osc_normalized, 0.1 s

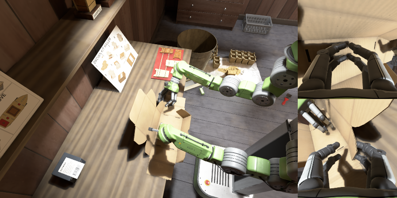R 597 -147 58, 22 76 -62, 86 -45 -24, 37, tips 18 -26 147, 18 27 147, -18 26 147, -18 -26 147. L 572 33 21, 18 -41 -89, -3 -91 41, 4, tips 19 10 147, 18 -10 147, -18 -9 145, -18 11 147. Base. Camera 510 454 996, 17 -54 -83, -96 -27 -3

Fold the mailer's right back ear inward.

[-0.062, 0.052, 0.004, -0.034, -0.040, 0.097, 0.42, 0.000, 0.000, 0.000, 0.000, 0.000, 0.000, 0.000, 0.000, 0.000, 0.000, 0.000, 0.000, 0.000, 0.000, 0.000, 0.000, 0.000, 0.000, 0.94, 0.000, 0.000, 0.000, 0.000, 0.000, 0.000, 0.000, 0.000, 0.000, 0.000, 0.000, 0.000, 0.000, 0.000, 0.000]
